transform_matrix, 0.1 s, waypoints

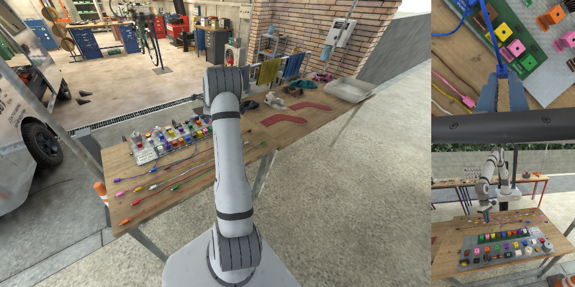R 668 -271 160, 22 0 -97, 79 -59 18, 12. Base. Camera -8 105 708, 60 -39 -70, -54 -84 0
matrix: 0.577 0.785 0.224 0.668 0.806 -0.592 -0.004 -0.271 0.130 0.182 -0.975 0.160; gripper: 0.012
base: 0.000 0.000 0.000

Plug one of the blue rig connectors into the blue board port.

matrix: 0.641 0.656 0.399 0.698 0.616 -0.750 0.243 -0.191 0.458 0.090 -0.884 0.141; gripper: 0.000
